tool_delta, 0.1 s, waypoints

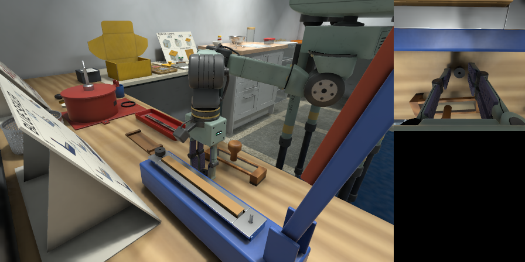R 19 338 446, 0 100 0, -68 0 74, 38. Base. Camera 1161, 0 46 89, 100 0 0

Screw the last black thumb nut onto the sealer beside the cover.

R500500500500500501481 B500500500
